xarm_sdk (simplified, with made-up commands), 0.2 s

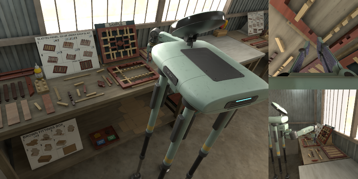R 656 -79 77, 0 1 -100, 57 82 1, 22. Base. Camera -547 612 861, 70 -34 -63, -35 -93 11
arm.set_servo_cartesian([656.4, -79.5, 77.1, 179.7, -0.3, 145.0])
arm.set_gripper_position(157)
base.move(0.0, 0.0, 0.0)

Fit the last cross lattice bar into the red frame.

arm.set_servo_cartesian([666.2, -133.2, 77.1, 180.1, 0.0, 136.0])
base.move(-0.1, 0.0, 0.0)
